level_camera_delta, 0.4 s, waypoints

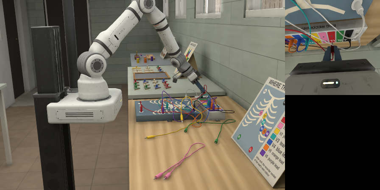R 329 402 1769, 62 78 3, -5 0 100, 10. Base. Camera 1312, -1 23 97, 100 3 0

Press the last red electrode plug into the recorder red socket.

R499514500501500500490
